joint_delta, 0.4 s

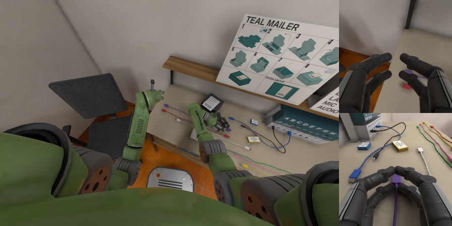R joints -13 9 32 36 63 139 -31, 470 -328 27, -22 -91 -34, -97 23 -1, 0, tips 18 -6 145, 18 5 146, -18 12 147, -18 -10 147. L joints -7 -26 54 93 151 87 -110, 584 158 161, 74 -2 -67, -2 -100 1, 13, tips 18 15 146, 18 -14 147, -18 -14 147, -18 14 147. Torso joints 702. Base. Camera 100 10 733, 52 7 -85, 13 -99 0

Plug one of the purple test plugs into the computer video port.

R502476534511483514469500t500500500i500498499m500492497r500508497 L500500500501500500500499t500500501i500500500m500500500r500500500 B500500500
